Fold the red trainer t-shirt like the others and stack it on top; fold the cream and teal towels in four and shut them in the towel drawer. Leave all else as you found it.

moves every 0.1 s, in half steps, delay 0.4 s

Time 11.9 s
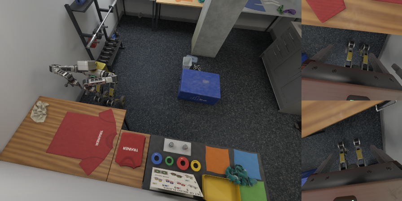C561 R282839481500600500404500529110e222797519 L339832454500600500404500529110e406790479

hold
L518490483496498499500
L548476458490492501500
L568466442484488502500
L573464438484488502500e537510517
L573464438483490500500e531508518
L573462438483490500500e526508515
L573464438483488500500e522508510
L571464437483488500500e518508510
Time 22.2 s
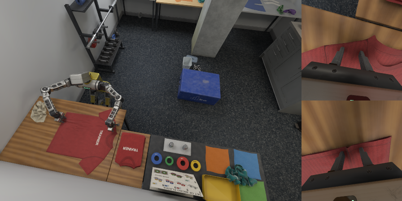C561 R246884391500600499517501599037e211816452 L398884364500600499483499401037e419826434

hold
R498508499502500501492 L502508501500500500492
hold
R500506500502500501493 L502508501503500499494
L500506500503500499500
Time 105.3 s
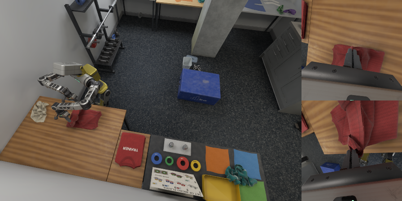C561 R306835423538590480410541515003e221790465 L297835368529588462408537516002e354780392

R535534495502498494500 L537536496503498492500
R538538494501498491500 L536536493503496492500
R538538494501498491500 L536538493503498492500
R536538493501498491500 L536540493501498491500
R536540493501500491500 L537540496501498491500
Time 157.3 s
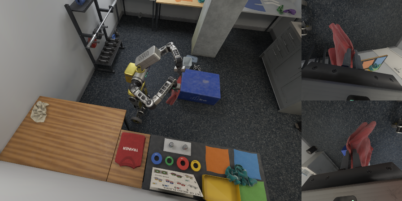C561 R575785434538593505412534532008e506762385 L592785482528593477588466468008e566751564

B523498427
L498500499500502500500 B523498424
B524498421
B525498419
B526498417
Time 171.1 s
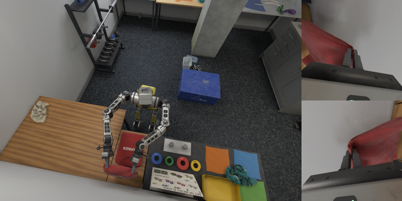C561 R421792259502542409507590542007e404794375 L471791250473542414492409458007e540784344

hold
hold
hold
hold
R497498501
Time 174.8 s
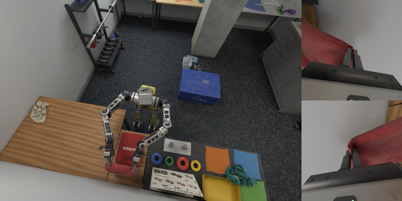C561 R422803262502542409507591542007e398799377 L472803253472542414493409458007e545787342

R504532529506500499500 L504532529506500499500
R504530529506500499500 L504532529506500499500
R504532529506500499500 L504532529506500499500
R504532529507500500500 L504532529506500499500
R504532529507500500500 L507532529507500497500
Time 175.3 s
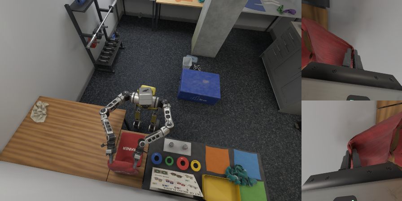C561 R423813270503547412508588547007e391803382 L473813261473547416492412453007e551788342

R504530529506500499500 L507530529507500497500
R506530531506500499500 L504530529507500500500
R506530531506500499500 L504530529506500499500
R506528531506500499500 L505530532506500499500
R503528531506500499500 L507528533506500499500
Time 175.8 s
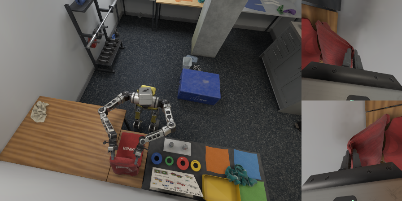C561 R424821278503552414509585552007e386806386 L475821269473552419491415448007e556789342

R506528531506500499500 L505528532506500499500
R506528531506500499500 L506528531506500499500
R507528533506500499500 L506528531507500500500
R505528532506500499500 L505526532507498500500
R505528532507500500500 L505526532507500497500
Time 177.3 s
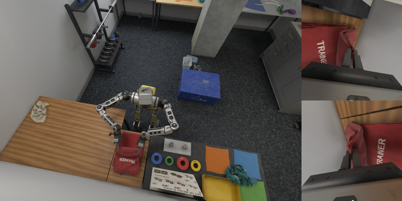C561 R429844304505565424511575565007e376813397 L479844295475566429489425435007e563794342

R504524534507500500500 L507524533507500500500
R504526534506500499500 L505524535508500498500
R507526533507500497500 L505526535507500497500
R507524533508500498500 L504526534506500499500
R505524535507500500500 L507524533506500499500e500500500
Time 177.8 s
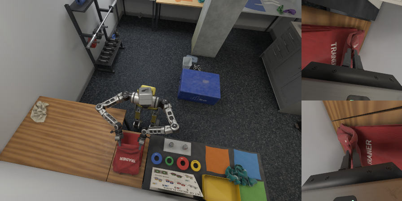C561 R430851313505569428512571569007e374815401 L481851304475570433489429430007e564796342

R505526535507500500500 L507524533508500498500
R505524535507500497500e494498513 L504524534508500498500
R507522533507500497500 L505524535507500500500
R507522533507500500500 L505522535506500499500
R507522533507500500500 L507522533507500497500
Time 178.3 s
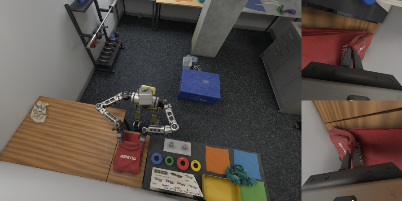C561 R432858322506573432512567573007e372818404 L482858314477574437488433426007e564798342

R504520534507500500500 L507520533508500498500
R505520535508500498500 L505520535507500500500
R508520534507500497500 L507518533506500499500
R505518532506500499500 L505518532506500499500
R503512521 L503512521
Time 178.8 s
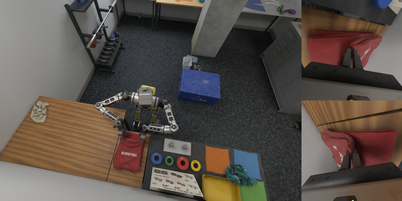C561 R433863330507577436513563577007e371818407 L483864322477577441487438423007e564800341

R502504508503500499500 L503504507503500499500
R500500500
hold
hold
hold
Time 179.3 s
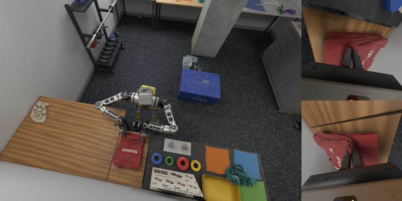C561 R435868338507579440514559579007e370820410 L485868329478580444487441420007e563802341

R502504508 L502504508
R503508517503500499500 L503506517
R504508522 L503508521503500499500
R505508521503500499500 L503508521
R504508519 L505508521
R503508521504500501500 L505508521501502498500
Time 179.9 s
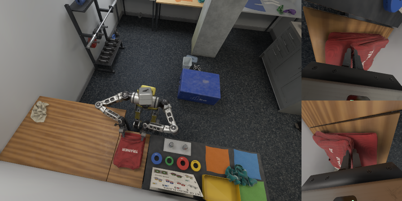C561 R435868339508580440514559580007e370820410 L485868331478580444487441420007e563803340

R503508521 L504508519
R504508519 L503508521503500499500e491498499
R504508519 L503508521
R504508519 L503506517
R501506513 L502506511
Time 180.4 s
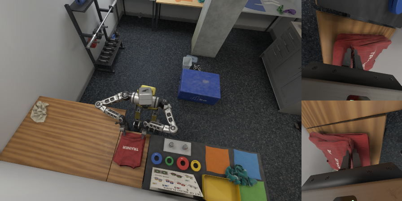C561 R436870344507581441514557581008e369821412 L486870335478581445486442420007e562804340

hold
hold
hold
hold
hold
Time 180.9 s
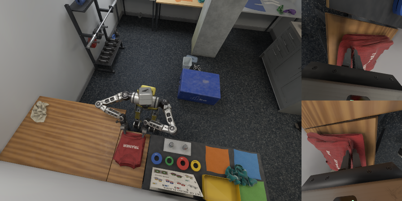C561 R437872348507581441514557581008e369822413 L487872340478581446486443419007e561805340

hold
hold
hold
hold
L502500501
hold
hold
L500500500
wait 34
R501500498503500499512 L501498498504500498513
R501496498508500498526 L501496496508500498527
R500492500511500498500 L501490498511500498500
R501488506514500497503 L501488506514500497530
R501486513517500497500 L503488514517500497500
R504488519517500497503 L504490519518500498533
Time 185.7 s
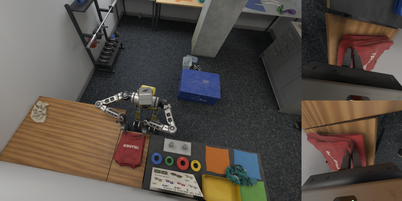C561 R437872348508581442514557581016e369822413 L487872339479582447486443419007e561804340

R504490522517500497500 L504490522518500498500
R504488522518500498500 L503488524518500498500
R505482521518500498500e501478491 L502480523519500496500
R505476521518500498500 L503474521519500496500
R503472521519500496500 L504472519517500497500
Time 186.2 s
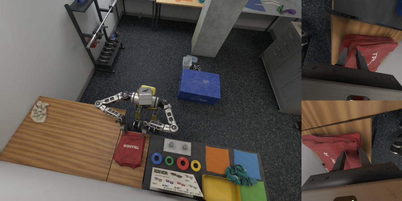C561 R437869351510588453515545588039e369818412 L487869342480589458485455412040e564802341

R502470518517500497504 L503470517517500497503
R500458507511500498500 L502460508511500498500
R499448497506500499503 L499448497506500499505
R500444493504500501500 L500444493503500499500
R498444492504500501503 L498444492503500499504e505468511
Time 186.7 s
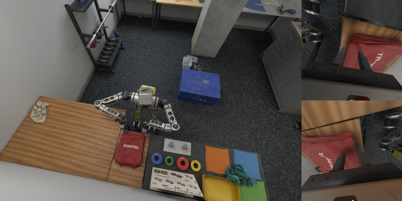C561 R438863357513595471517527595039e369813410 L488862348483595475483473405040e566798342

R498444492503500499500 L498444492503498499500
R498444489503500499500 L497444491503500499500
R497452476 L494452477
R494462459498500499503 L494460459
R491466453 L494464452498500499500
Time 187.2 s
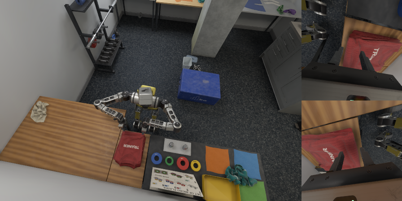C561 R438850356513596476517522596050e371808408 L488850348484597480483478404051e568792344

R491464453497500501500 L492464454497500501504
R492464454 L492466454
R494464452497500501503e517478478 L492466451497498501500
R492464451 L491464453
R491464453497500501500 L492464454497500501500
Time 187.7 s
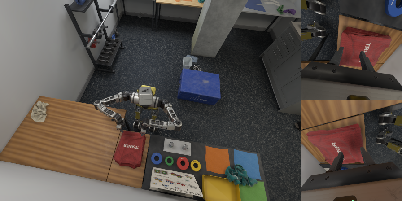C561 R437838349514596476517521596053e373804403 L487837340485597481483479404051e567788345

R492466454 L492464454
R492466454497500501503 L492464454497500501504
R492464454 L491464453
R491464453497500501500 L491464453497500501500
R491464453 L494464452497500501500
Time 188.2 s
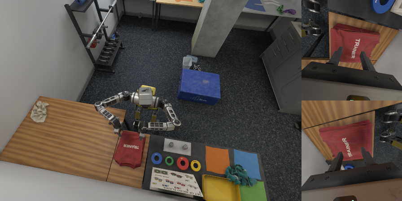C561 R435828336514596475516523596056e378799397 L485827327484597479484477404055e565786345

R493466457497502501500 L493468457497500501500
R496480473 L496480473497500501500
R498494492497500501500
hold
hold
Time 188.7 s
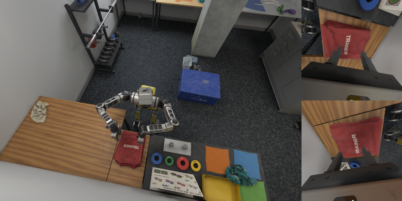C561 R432818323513595473516524596059e385794390 L483817314484596478484475405059e559783345

R500498507501488506500 L507498504498514496500
R500494514501474510500 L516494508497528491500
R501492520499468512500 L521492512497534491500
R501492520499468512500 L521492512497534491500e518496505
R501492520501468510500 L521492512498536489500e516492506
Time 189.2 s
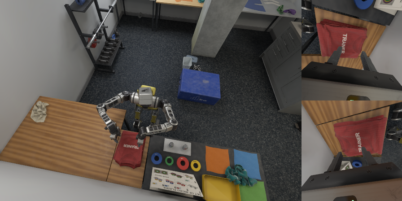C561 R432815320513595472516526595059e386793388 L482815311484596477482474405059e558782345

R499492519501468510500 L521492512498534489500
R499492519499468512500 L521492512497534491500
R500492517501470513500 L521492512497534491500
R500492517502470511500 L522492510497534491500
R499492519501468510500 L519492511497534491500
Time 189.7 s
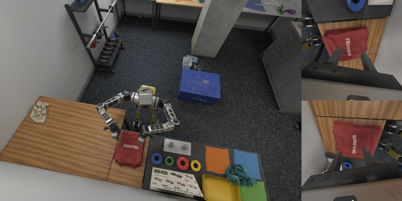C561 R432813325511596475484526595059e386792389 L488813314486597479451474417059e562781346

R499492519499468512500e498484511 L521494512498534489500
R501492520499470512500e498478513 L521492512498534489500
R502492518501470510500e499480512 L522492510497534491500
R499492519501468510500e499480512 L519492511497534491500
R498492518502468511500e500476514 L521494512498534489500
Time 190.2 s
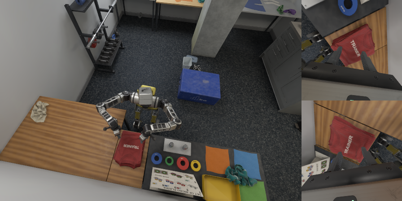C561 R432811330507597478454523586059e386789391 L493811317488597480425477438059e566782347

R499492519502470511500 L521492512498534489500
R500492517499470512500e499484512 L520492509497534491500
R500492517499468512500e498482513 L520494509497534491500e517490511
R499492519501468510500e499486512 L521492512497534491500e518482517
R499492519501470510500e499490509 L521492512497534491500e517486514
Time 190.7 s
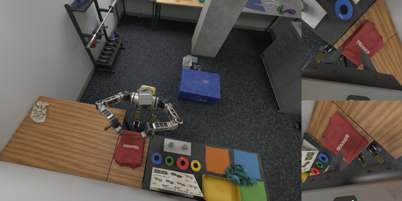C561 R432809335503598480431517571059e385785394 L499809320490598481408484463059e569782348

R500492517499470512500e499486512 L520492509497534491500e513496509
R500492517499470512500e500482514 L520492509498534489500e515492510
R498492518501468510500e499486512 L521492512498534489500e516486516
R499492516501470510500 L519492511498530492500e515490513
R501496510500482507500 L511496505499518494500
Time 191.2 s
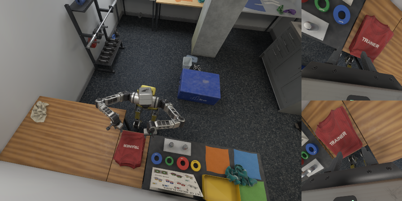C561 R432806340498598480411508545059e385780397 L505806323493598480400493498059e574780351

hold
L500500500
L500500500500500500500
B499500500
B492500500
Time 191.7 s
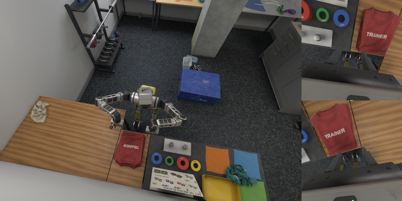C561 R432805344495598479403500523059e385778399 L509805325495598480403500523059e577778354

B478500500
B463500500
B451500500
B444500500
B443500500
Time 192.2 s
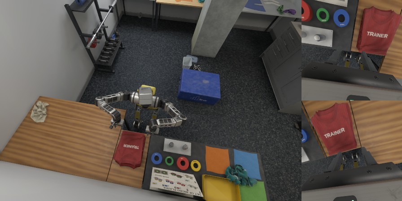C561 R432805347495598480403500523059e386778403 L510805328495598480403500523059e578778358

B446500500
B454500500
B466500500
L499502497 B481500500
B495500501
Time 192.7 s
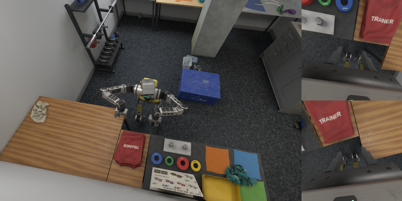C561 R439805373495598479403500523059e391778426 L516805354495598479403500523059e583778380

B502500505
B502500512
B500500519
B499500525
L502500501 B499500531
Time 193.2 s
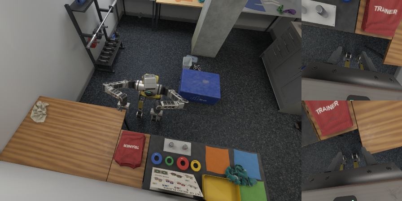C561 R442805385495598479403500523059e395778441 L519805367495598479403500523059e587778396

B500500538
R503500499 B500500544
B500500549
B500500554
B500500559
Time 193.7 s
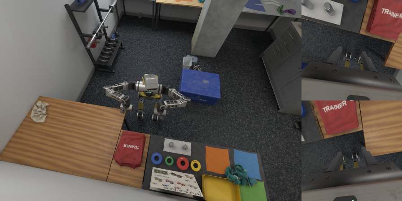C561 R452805378497598479401500513059e399778429 L531805369498598479401500512059e595778404

L503500499 B500500564
B500500568
B500500572
B500500576
B500500578
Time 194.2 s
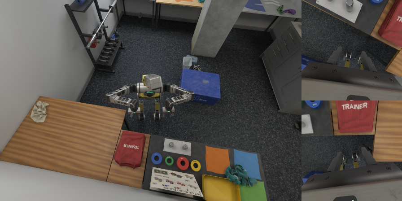C561 R475805369502598479400500491059e412778407 L554805377502598479400500491059e609778425

B500500580
B500500582
R502500501 B500500584
B500500585
B500500585
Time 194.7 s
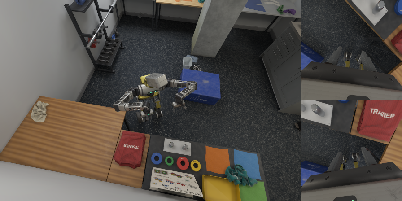C561 R507805365508598480407500463059e437778384 L581805395508598480407500463059e620778457

B500500584
B500500583
B500500582
B500500580
B500500578
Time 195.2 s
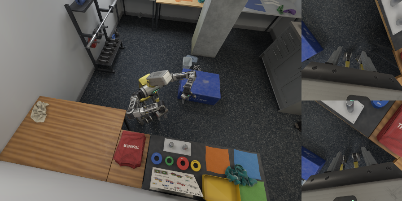C561 R543805372513598484423500436059e470778367 L604805423514598484424500435059e621778495

B500500575
B500500572
B500500568
B500500564
R499500497 B500500559
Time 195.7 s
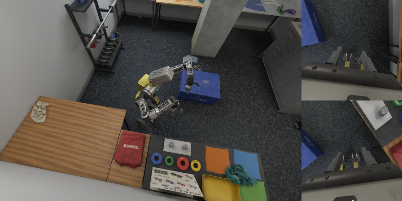C561 R571805386517598488444500417059e499778362 L615805452517598488444500417059e614778522

B500500554
B500500549
B500500544
B500500538
L499500497 B500500531
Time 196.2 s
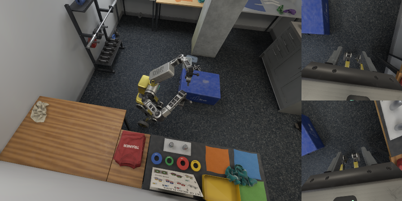C561 R593805406520598493467500405059e533778365 L618805482520598493468500405059e596778552

R498500499 B500500525
B500500519
B500500512
B500500505
L501500498 B502500501
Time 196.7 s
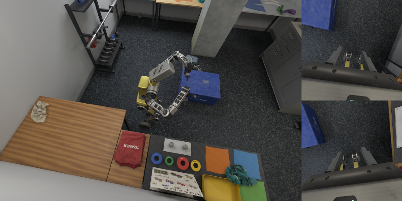C561 R602805419521598496481500402059e548778370 L617805497521598496481500402059e586778563

B506500500
B511500500
B517500500
B522500500
B527500500
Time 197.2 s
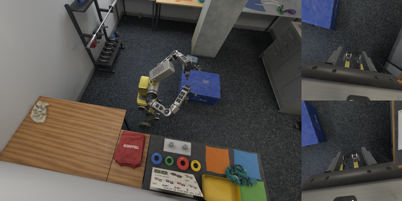C561 R604805421521598496483500402059e551778370 L617805499521598497483500401059e585778565

B532500501
B537500501
B541500500
B545500500
B549500501
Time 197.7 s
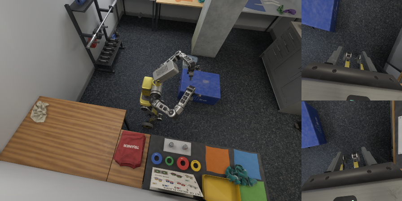C561 R614805419521598496483500401059e560778369 L628805497521598497483500401059e594778563

B553500501
B556500500
B559500500
B563501501
R500500500 B566501501
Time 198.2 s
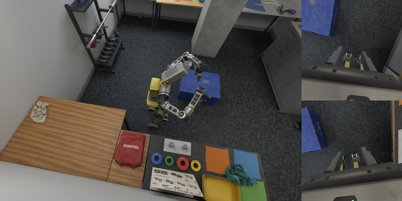C561 R639805415521598496483500401059e583778365 L652805494521598497483500401059e616778559

B568500501
B569500501
B571500501
B573500500
B574500500
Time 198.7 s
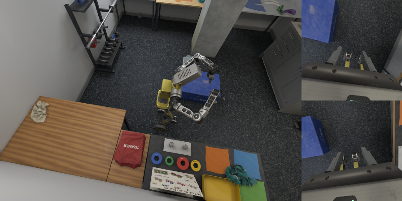C561 R676805409521598496483500401059e623778358 L689805488521598497484500401059e656778553

B574500501
B574500501
R500500500 B574500501
B574500501
B573500501
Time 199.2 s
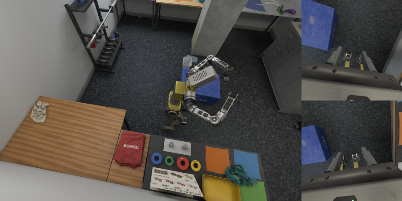C561 R715805403521598496484500401059e663778352 L729805481521598497484500401059e695778547

B572500500
B570500500
B569500501
B566500501
B563500501
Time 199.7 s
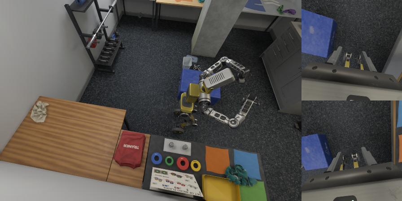C561 R755805397521598496484500401059e703778346 L768805475521598497484500401059e735778540

B560500500
B558500500
B554500501
B550500501
B546500500
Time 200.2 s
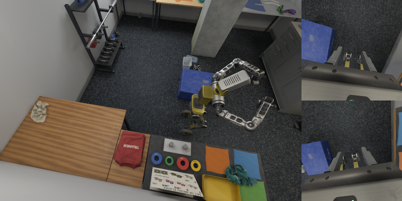C561 R787805392521598496484500401059e732778341 L800805470521598497484500401059e763778536

B542500500
B538500501
B533500501
B528500500
B523500500
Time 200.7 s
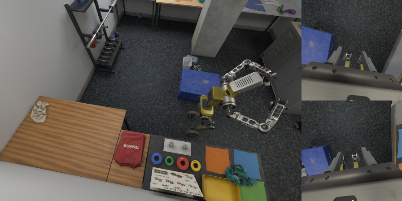C561 R815805387521598496484500401059e760778337 L828805466521598497484500401059e791778532

B518500500
B513500500
B508500500
hold
B501500496
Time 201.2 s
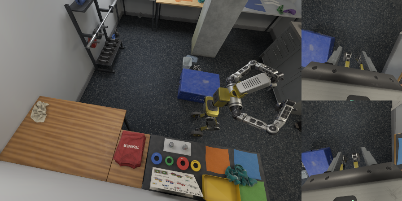C561 R832805385521598497484500401059e779778334 L844805464521598497485500401059e810778529

B502500490
B505500483
B507500476
B509500469
R498500499 L499500497 B511500463
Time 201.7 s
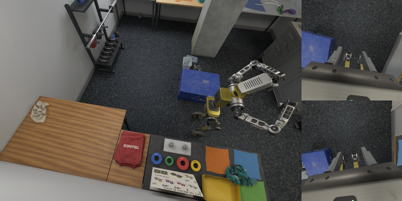C561 R833805384521598496484500401059e781778333 L846805463521598497484500401059e813778528

R499500497 B512499457
B514499451
B515499445
B517499440
B518499436
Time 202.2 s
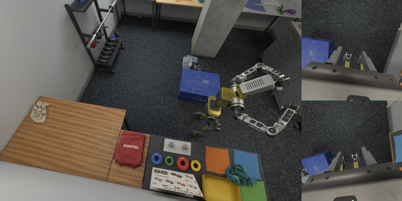C561 R830805371520598494471500404059e771778327 L853805447520598494471500404059e829778516

B519499432
B520499427
R498500499 B521499424
L499500497500502500500 B522498421
B523498419
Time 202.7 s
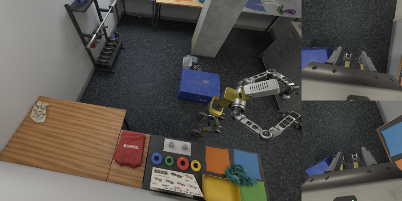C561 R820805348518598489450500414059e753778319 L860805417518598490450500413059e852778490

B523498418
B523498417
B523498416
B524498415
B524498416
